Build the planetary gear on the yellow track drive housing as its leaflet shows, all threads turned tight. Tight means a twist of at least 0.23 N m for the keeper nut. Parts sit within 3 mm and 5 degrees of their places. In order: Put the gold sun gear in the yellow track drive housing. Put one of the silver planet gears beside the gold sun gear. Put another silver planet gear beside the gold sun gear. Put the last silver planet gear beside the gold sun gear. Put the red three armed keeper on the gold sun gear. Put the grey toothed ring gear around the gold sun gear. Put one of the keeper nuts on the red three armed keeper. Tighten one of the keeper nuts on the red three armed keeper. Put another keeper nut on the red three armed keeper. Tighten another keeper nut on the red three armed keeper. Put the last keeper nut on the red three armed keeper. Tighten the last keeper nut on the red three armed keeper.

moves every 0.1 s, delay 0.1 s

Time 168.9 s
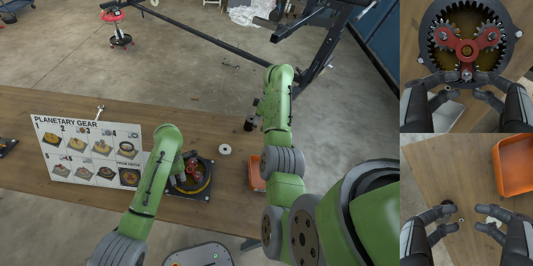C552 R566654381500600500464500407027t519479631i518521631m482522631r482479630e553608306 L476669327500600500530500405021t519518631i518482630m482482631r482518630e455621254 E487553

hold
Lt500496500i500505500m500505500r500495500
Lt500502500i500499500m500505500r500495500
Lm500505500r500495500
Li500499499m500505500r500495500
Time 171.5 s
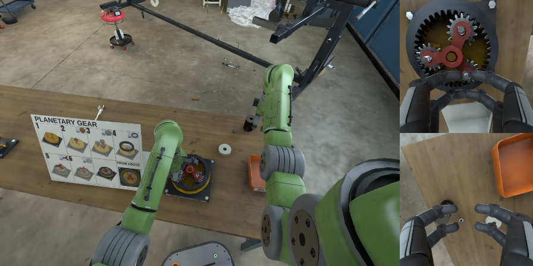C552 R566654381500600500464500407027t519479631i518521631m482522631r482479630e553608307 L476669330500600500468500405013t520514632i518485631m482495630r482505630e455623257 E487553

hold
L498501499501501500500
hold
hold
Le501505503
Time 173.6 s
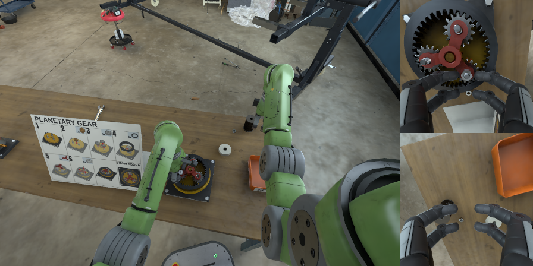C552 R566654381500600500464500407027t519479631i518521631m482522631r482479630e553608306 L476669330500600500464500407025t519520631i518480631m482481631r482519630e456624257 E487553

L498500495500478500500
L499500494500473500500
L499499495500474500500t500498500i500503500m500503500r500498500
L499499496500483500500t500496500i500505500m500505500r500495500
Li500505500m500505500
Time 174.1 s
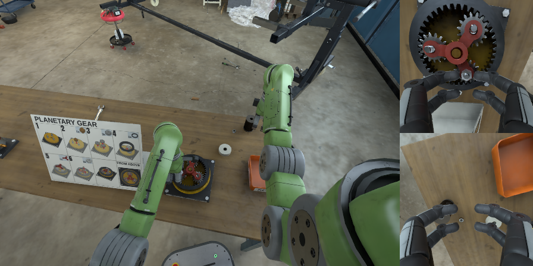C552 R566654381500600500464500407027t519479631i518521631m482522631r482479630e553608306 L475669328500600500501500400021t519518631i518482631m482482631r482519630e455622255 E487553

Lt500496500i500505500m500505500r500495500
Lt500497500i500501500m500505500r500495500
Lt500502500m500505500
Lm500505500r500495501
Lm500505500r500495501
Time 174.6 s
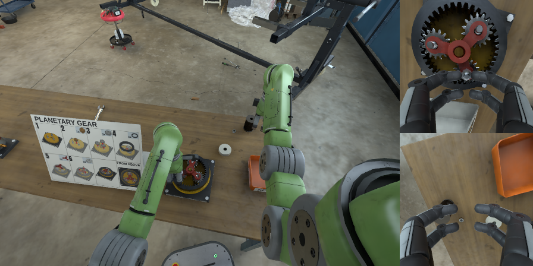C552 R566654381500600500464500407027t519479631i518521631m482522631r482479630e553608306 L475669328500600500504500400016t519516631i518484631m482489631r482512630e455622255 E487553

Li500500499m500505500r500495500
Lm500505500r500494500
Lt500493497i500510495m500508495r500492494
Lt500487493i500518490m500515488r500484488
Lt500483490i500524485m500521482r500479482
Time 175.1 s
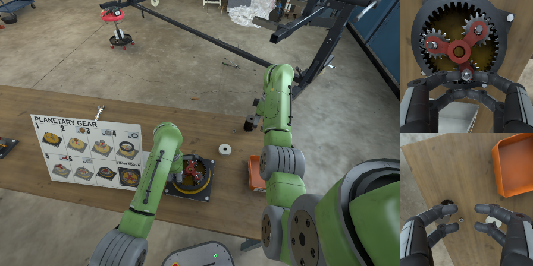C552 R566654381500600500464500407027t519479631i518521631m482522631r482479630e553608306 L475669328500600500504500400016t519516630i518485630m482494631r482507631e455622255 E487553

hold
L499500499500501500500t499484491i500524484m500522483r500478483
L500500500500508500500m500521485r500479485
L499500501500515500500
L499500502500519500500
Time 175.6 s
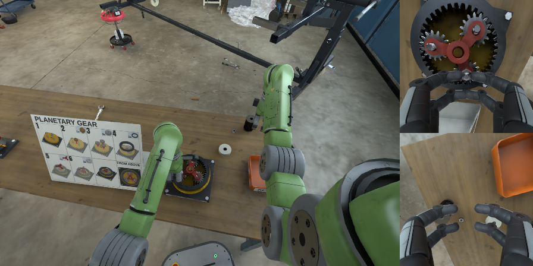C552 R566654381500600500464500407027t519479631i518521631m482522631r482479630e553608306 L476669328500600500496500400012t518514630i518486630m482495629r482505629e455622255 E487553

L499500502500519500500
L498500501500517500500
L498501501500514500500
L497501501501511501500
L497501501501508501500
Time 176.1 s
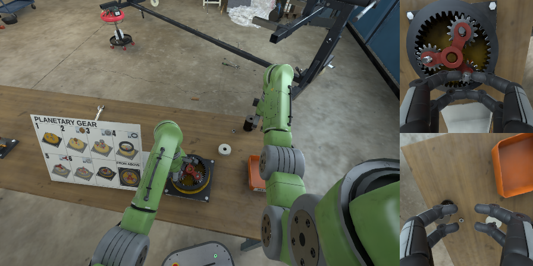C552 R565654381500600500464500407027t519479631i518521631m482522631r482479630e553608307 L476669330500600500467500406013t518515631i518485631m482495629r482505629e455623257 E487553

L497501500500505500500
Lt501483488r500479484
L496501500
hold
hold
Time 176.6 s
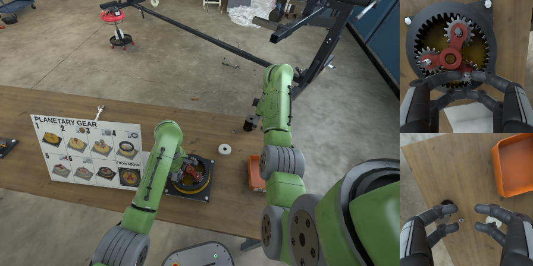C552 R565655381500600500464500407027t519479631i518521631m482522631r482479630e553608307 L476669330501600500463500407013t519514631i518486631m482495629r482505629e455623257 E487553

Lt499487492i500520488m500516489r500483489
Lt500495498i500507497m500506497r500494497
Lt500501500i500500501m500500501r500500501
Lt500502500i500499500m500499500r500501500
Lt500503500i500498500m500499499r500501499
Lt500503500i500497500m500498499r500502499
Lt500505500i500494500m500493500r500507500
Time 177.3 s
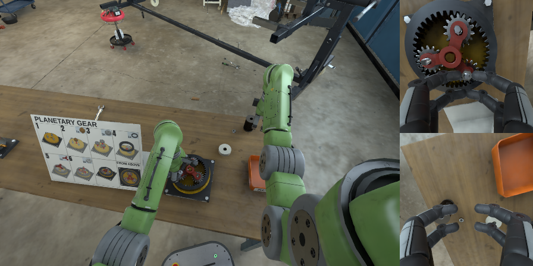C552 R565654381500600500464500407027t519479631i518521631m482522631r482479630e553608306 L476669330500600500463500407017t519516631i518484631m482494630r482507631e455623257 E487553

Lt500506499i500492499m500488500r500511500
Lt499503499i500494499r500510500
Lt499500499i500499499m500492500r500507500
Li500503500m500496501
Lt500498500
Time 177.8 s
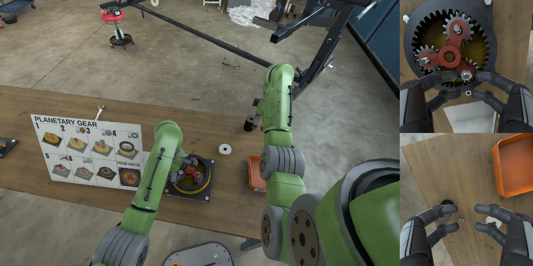C552 R566654381500600500464500407027t519479631i518521631m482522631r482479630e553608306 L476669330500600500463500407028t518521630i518477630m482482630r482519630e455623257 E487553

hold
hold
L499500497500490500500t500499500i500501500
L499500496500479500500
L499500495500475500500
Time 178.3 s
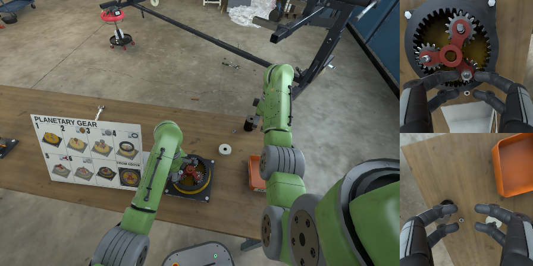C552 R566654381500600500464500407027t519479631i518521631m482522631r482479630e553608306 L476669329500600500477500403023t518519630i518480630m482480631r482519630e455622256 E487553

L498499495500477500500t500498500i500502500m500503500r500498500
L498499496500485500500t500496500i500505500m500505500r500495500
L499499498t500496500m500505500
Lt500496500i500505500m500505500r500495500
Lt500497500i500505500m500505500r500495500
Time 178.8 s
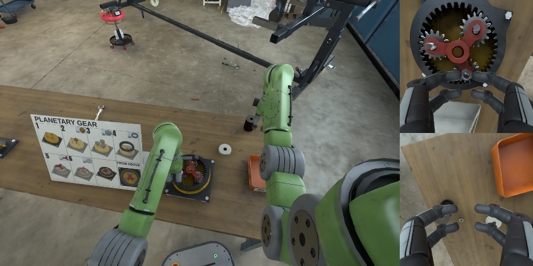C552 R566654381500600500464500407027t519479631i518521631m482522631r482479630e553608306 L475669328500600500499500400015t518515631i518485631m482485631r482515630e455621255 E487553

Lt500502500i500499500m500505500r500495500
Li500499500m500505500r500495500
Lm500505500r500495501
Lm500505500r500495500
Lm500505500r500495500
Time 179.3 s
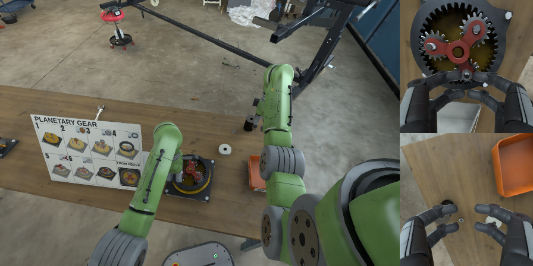C552 R566654381500600500464500407027t519479631i518521631m482522631r482479630e553608306 L475669328500600500499500400017t518517631i518484631m482492631r482509631e455621255 E487553

Lt500495498i500506497m500504497r500496497
Lt500489495i500515492m500513491r500487491e500508501
Lt500484491i500523486m500520484r500480484
Lt500485491i500523485m500521484r500479484
L499500499500501500500t500484491i500524485m500522484r500478484
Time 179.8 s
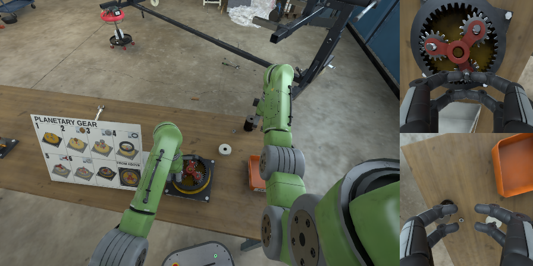C552 R566654381500600500464500407027t519479631i518521631m482522631r482479630e553608306 L475669328500600500499500400012t518514630i518486630m482494629r482506630e455622255 E487553

L499500500500507500500i500524484
L499500500500513500500
L499501501500515500500t500484490m500522483r500478483
L499501501500513500500
L500501500500510500500
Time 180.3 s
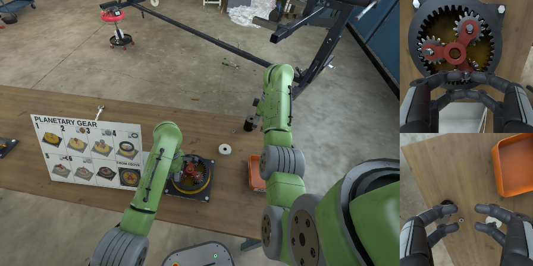C552 R566654381500600500464500407027t519479631i518521631m482522631r482479630e553608306 L475669329500600500481500402013t518514631i518486631m482495630r482506630e455622256 E487553

L500501500500507500500
L499501499500505500500
L499501499
Le500506500
hold
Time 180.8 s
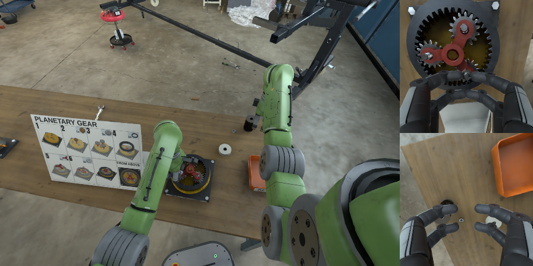C552 R566654381500600500464500407027t519479631i518521631m482522631r482479630e553608306 L475669329500600499475500403013t518514631i518486631m482495630r482506630e455623257 E487553

hold
L499501499501503501500
L499501499501505501500
L499501499500504500500
hold
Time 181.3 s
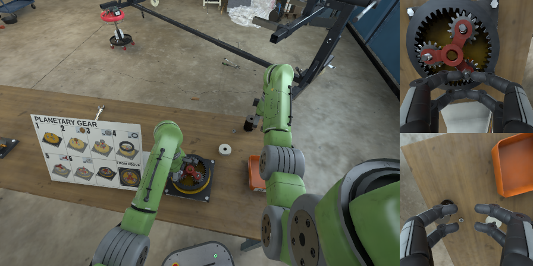C552 R566654381500600500464500407027t519479631i518521631m482522631r482479630e553608306 L476669329500600500472500404013t518514631i518486631m482495630r482506630e455624257 E487553

hold
Lt500487492i500520488m500517488r500483488
Lt500495498i500508497m500507497r500493497
Lt500501500i500500501m500500501r500500501
Lt500502500i500499500m500499500r500501500
Lt500502500i500498500m500498500r500502500
Lt500503500i500497500m500498499r500502499
Lt500505500i500494499m500493499r500507499
Lt500507500i500492499m500488500r500512500
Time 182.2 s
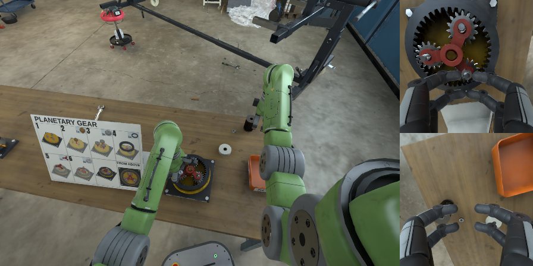C552 R566654381500600500464500407027t519479631i518521631m482522631r482479630e553608306 L476669329500600500471500404019t518518631i518483632m482492631r482508631e455624256 E487553

Lt500503499i500494499
Lt500499499i500499499
Li500503500
hold
Lm500499500
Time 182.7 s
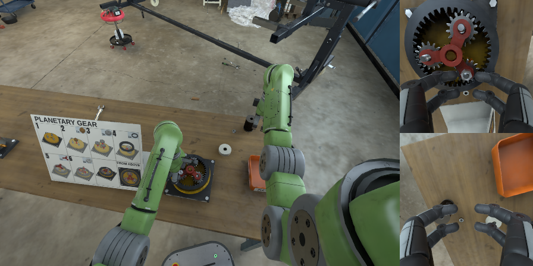C552 R566654381500600500464500407027t519479631i518521631m482522631r482479630e553608306 L476669329500600500470500404026t518520630i518479630m482481631r482520631e455624256 E487553

hold
hold
L499487499
L497475500500499500500
L486475503501493502500
L473486505501486504500t501502501i500498500m500498500r500502500
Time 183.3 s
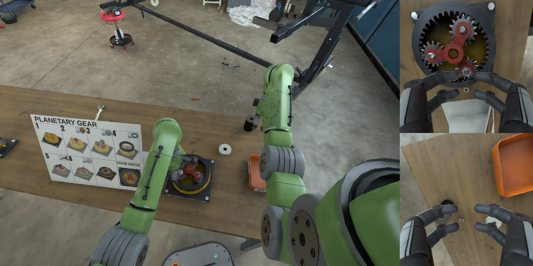C552 R566654381500600500464500407027t519479631i518521631m482522631r482479630e553608306 L475663330500600500472500404024t518520630i518480631m482480631r482520631e455620257 E487553

L466498508501483505500
L465509508500484506500t500501500m500499500
L472519506500489506500
L480526503501495506500
L486528502501499506500
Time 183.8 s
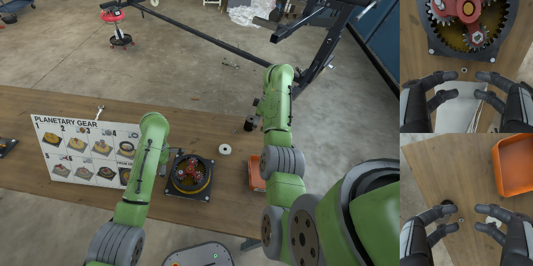C552 R566654381500600500464500407027t519479631i518521631m482522631r482479630e553608306 L460665333491600499496499400027t518521631i518478631m482479631r482522631e453620259 E487553

L489526500501500505500
L492519500501500503500
L494513499
L496507499
L498504499
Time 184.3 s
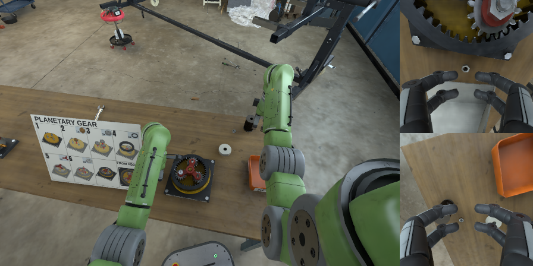C552 R566654381500600500464500407027t519479631i518521631m482522631r482479630e553608306 L454677334485599500497499400027t518521630i518478631m482479631r482522631e453626259 E487553

hold
hold
hold
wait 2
L496507500
L494514500
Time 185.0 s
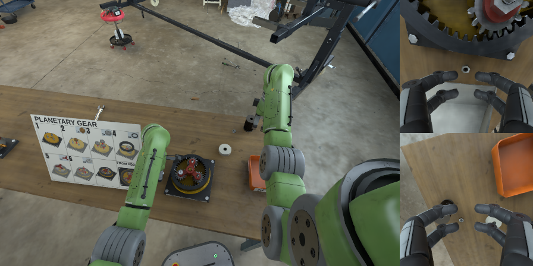C552 R566654381500600500464500407027t519479631i518521631m482522631r482479630e553608306 L454678335485599500497500400027t518521630i518478631m482479631r482522631e452627258 E487553

L494518500
L496516500
L498513499
L499509499
L499505499
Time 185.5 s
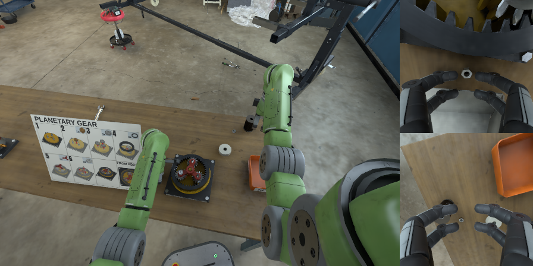C552 R566654381500600500464500407027t519479631i518521631m482522631r482479630e553608306 L452686335485599500497499400027t518521630i518478631m482479631r482522631e452629258 E487553

hold
L500502498
hold
Lt501501501
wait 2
Lt500495501i500505501m500505500r500494500
Lt500490501i500510501r500489500
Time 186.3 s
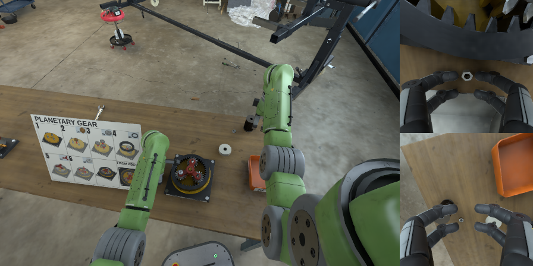C552 R566654381500600500464500407027t519479631i518521631m482522631r482479630e553608306 L452687335485599501497500400026t519521630i518479630m482479631r482522631e452629258 E487553

Lm500505500r500495500
Lt500498500i500504500m500505499r500494499
Lt500505500i500499500m500505500
Lt500502499i500503499m500502499r500498499
Lt500499499i500505498m500503498r500496498
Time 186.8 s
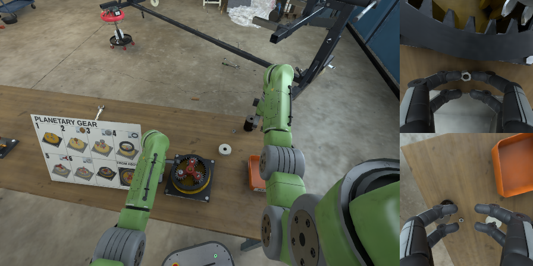C552 R566654381500600500464500407027t519479631i518521631m482522631r482479630e553608306 L452687335485599501497500400015t519515631i518484630m482486631r482513631e452629258 E487553

Lt500496498i500508497m500505496r500494496
L499498498r500494497
L500491498t500495499i500507498m500504498r500495498
L503481498i500507498m500503500
L508473497t500494498r500498500
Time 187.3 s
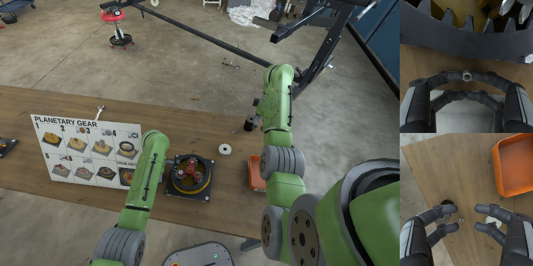C552 R566654381500600500464500407027t519479631i518521631m482522631r482479630e553608306 L452685335485599500497500400014t519516630i518486630m482491627r482506627e452628258 E487553

L512466496i500508497
L516459496
L516460496
L514467496
L510477497
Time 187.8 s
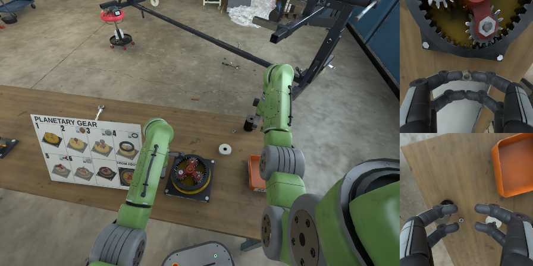C552 R566654381500600500464500407027t519479631i518521631m482522631r482479630e553608306 L459666334485599501497501400013t519515630i518486631m482492628r482506628e454620259 E487553

L506485498i500509495
L503491499
L502494499
hold
hold
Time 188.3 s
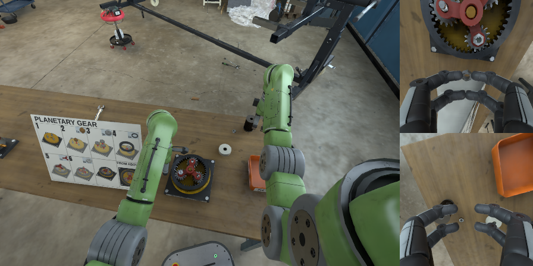C552 R566654381500600500464500407027t519479631i518521631m482522631r482479630e553608306 L462660333485599500497500400013t519515630i518486631m482492628r482506628e455617260 E487553

hold
hold
L503499498500505500500
L508499497500509500500
L512499495500514500500t499496498
L514499495500517500500
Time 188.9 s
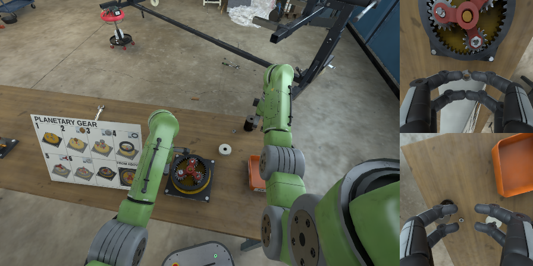C552 R566654381500600500464500407027t519479631i518521631m482522631r482479630e553608306 L465660333485599501488500401013t519515630i518486631m482492628r482506628e456617259 E487553

L516499495500518500500
L516500495500518500500
L517500495500519499500
L517499496500519499500
L517499495500519500500
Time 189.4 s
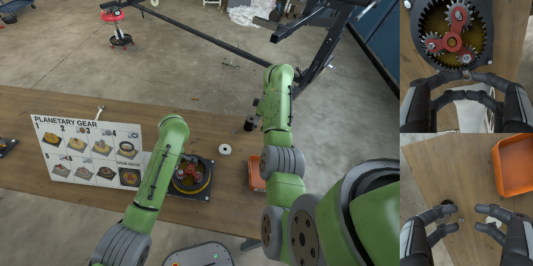C552 R566654381500600500464500407027t519479631i518521631m482522631r482479630e553608306 L473660331486599507456500410013t518515630i518486631m482492628r482506628e458620257 E487553

L517499495500519500500
L516499495500519499500
L516499496500519499500
L516499496500519500500
L516499496500519500500
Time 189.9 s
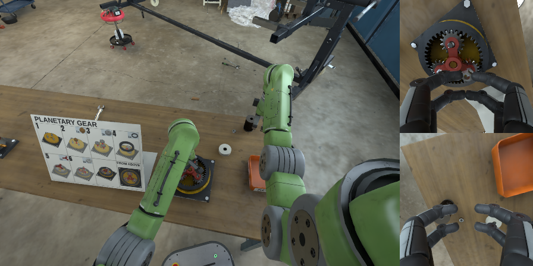C552 R566654381500600500464500407027t519479631i518521631m482522631r482479630e553608306 L482660330489599511430500428013t518515630i518486631m482492628r482506628e459622255 E487553

L514500495500518499500
L512499496500518499500
L508500496500519500500
L506499497500519500500
L504500497500519500500
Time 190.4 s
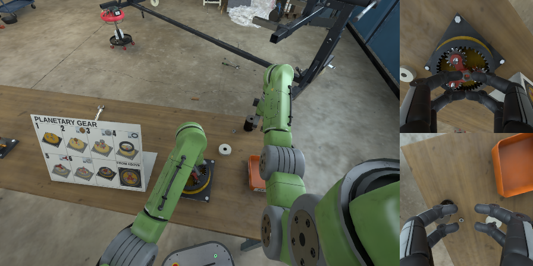C552 R566654381500600500464500407027t519479631i518521631m482522631r482479630e553608306 L489660328493599514410500456013t518515630i518486631m482492628r482506628e460624254 E487553

L503500498500519499500
L503499498500519499500i499509494
L503499498500518500500i499509494
L503499497501519500500i499509494
L503500497501519500500t501496499i499509495
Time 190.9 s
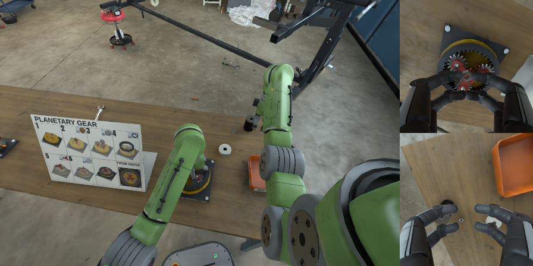C552 R566654381500600500464500407027t519479631i518521631m482522631r482479630e553608306 L491660328499599515401500489013t518515630i518487630m482492628r482506628e460626254 E487553

L503500497500519500500i499509495
L503499498500518500500i499509495
L503499498500519500500i499509495
L503500498500519500500t500495497i499509495
L503500498500519500500i499508495
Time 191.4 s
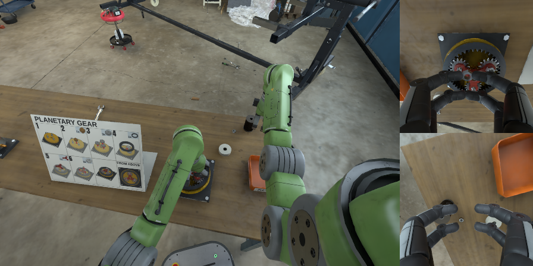C552 R566654381500600500464500407027t519479631i518521631m482522631r482479630e553608306 L494660327504599515404500528013t519516631i518487630m482492628r482506628e459628253 E487553

L502500497500518500500i499508495
L502500497500519500500t500495498i499509495
L503499497500519500500i499509495
L504499498500519500500i499509495
L504499498500518499500i499508495
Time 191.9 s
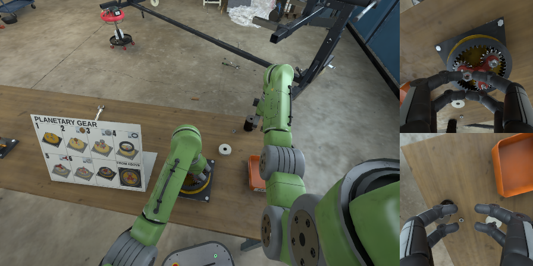C552 R566654381500600500464500407027t519479631i518521631m482522631r482479630e553608306 L496660326509599513419500559013t519516631i518487630m482492628r482506628e459628254 E487553

L503500498500519499500i499508495
L502500497500519500500i499508496
L503499497500519500500i499508496
L503499498500519500500i499508496
L503500498500519500500i499509496
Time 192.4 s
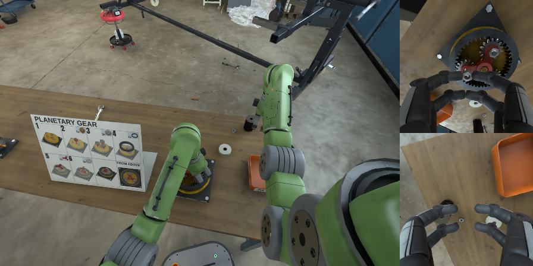C552 R566654381500600500464500407027t519479631i518521631m482522631r482479630e553608306 L498660325513599509444500583013t519516631i518487630m482492628r482506628e460628256 E487553

L503500497500518500500i499509495
L503500497500518500500i499509495
L503499498500519500500i499509495
L503499498500519500500i499509495
L503500498500519500500i499509495e502495504
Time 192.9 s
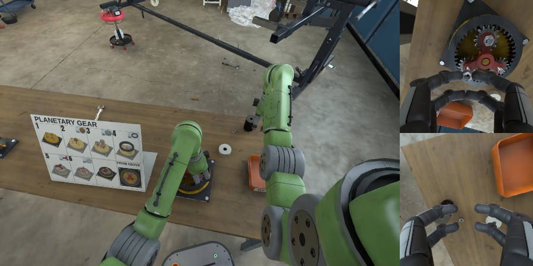C552 R566654381500600500464500407027t519479631i518521631m482522631r482479630e553608306 L500660325515599504472500596013t519516631i518487631m482492628r482506628e460628257 E487553

L503501498500518499500i499508495
L502503498501517499500i499508495
L500507498500515500500i499508495
L500509498500512500500i499508495
L500507499500508500500i499508496
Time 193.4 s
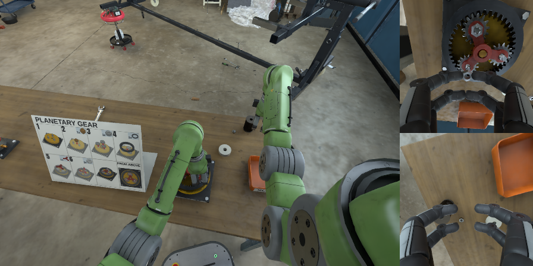C552 R566655381500600500464500407027t519479631i518521631m482522631r482479630e553609306 L501663324516599499506501600013t519516631i518487630m482492628r482506628e461629259 E487553

L499504499501504500500
L499502499501502500500
L499501498500501500500
hold
hold
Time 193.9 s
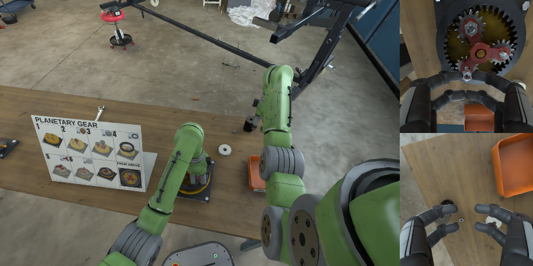C552 R566655381500600500464500407027t519479631i518521631m482522631r482479630e553609306 L501666324515599498512500599013t519515631i518487631m482492628r482506628e461630259 E487553

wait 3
L499502499
L499505500
L499506500
L499504499
L499502498
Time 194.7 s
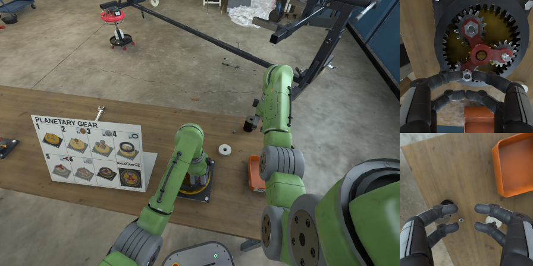C552 R566655381500600500464500407027t519479631i518521631m482522631r482479630e553609306 L501668324515599498512500599013t519515631i518487631m482492628r482506628e461631259 E487553

L499502499
hold
hold
hold
L499501498501509502500
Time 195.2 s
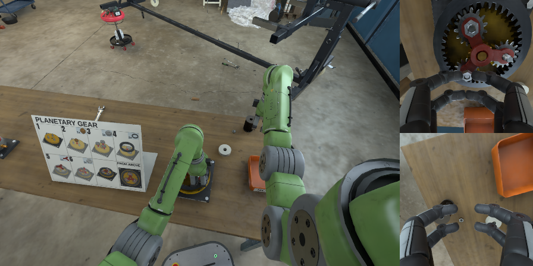C552 R566655381500600500464500407027t519479631i518521631m482522631r482479630e553609306 L501668324515599498512500599013t519515631i518486631m482492628r482506628e461631259 E487553

L499501498501516504500
L499501497501519505500
L499501497502520505500
L498501497502520505500
L498501497502520504500
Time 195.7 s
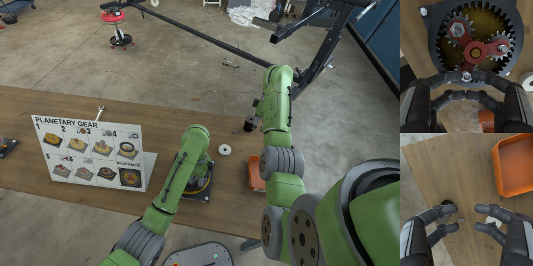C552 R566655381500600500464500407027t519479631i518521631m482522631r482479630e553609307 L501669323506600497543500590013t519515630i518486630m482492628r482506628e463631260 E487553

L498501497503520504500
L498501497503519504500t500497499i499507497
L498500498502512503500t500499500i500503499r500499500
L499500499t500501500i500499500m500499500r500501500
L499500499500501500500t500501500m500498500r500502500
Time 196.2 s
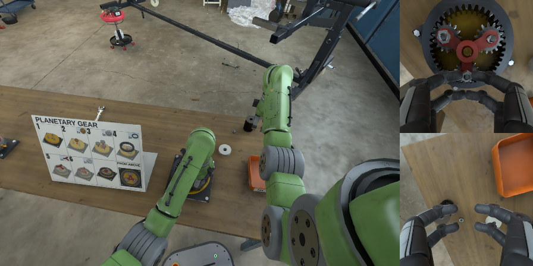C552 R566655381500600500464500407027t519479631i518521631m482522631r482479630e553609306 L500669323500600500564500577014t519515631i518485631m482492628r482506628e464632259 E487553

Lt500502500i500498500m500497500r500503500
Lt500503500i500498500m500497500r500503500
Lt500505500i500495500m500494501r500507501
Lt500502500i500496500m500493502r500509502
Li500499500m500494502
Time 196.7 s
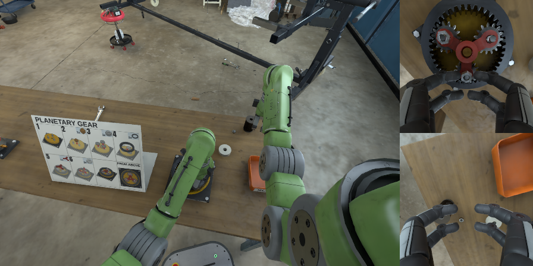C552 R566655381500600500464500407027t519479631i518521631m482522631r482479630e553609306 L500669322500600500564500577023t519520631i518481631m482486629r482513629e464632259 E487553

Lr500505502
Lt499499500m500498501r500503501
L498499495
L497499491
L500500486
